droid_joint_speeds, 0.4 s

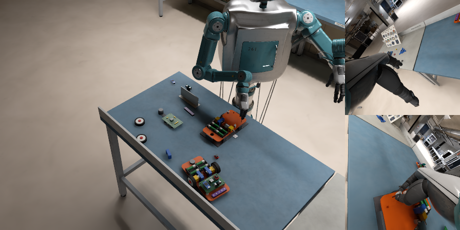R joints 6 16 -45 123 -19 -91 54, 360 -104 79, 4 -1 -100, 99 -17 4, 1, tips 15 35 124, 16 57 126, 7 45 63. L joints 45 38 -15 122 41 -110 32, 467 279 327, 0 0 -100, -100 0 0, 96, tips 15 12 123, 21 -106 124, 4 -106 125. Torso joints 430. Base. Camera 1694 -547 1389, -72 3 -69, 4 100 0

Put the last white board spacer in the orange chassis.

[-0.02, 0.00, -0.01, -0.06, -0.01, 0.07, 0.03, 1.00, 0.000, 0.000, 0.000, 0.000, 0.000, 0.000, 0.000, 0.000, 0.000, 0.00, 0.00, 0.00, 0.00, 0.00, 0.00, 0.00, 0.00, 0.000, 0.000, 0.000, 0.000, 0.000, 0.000, 0.000, 0.000, 0.000, 0.000, 0.000, 0.000, 0.000]
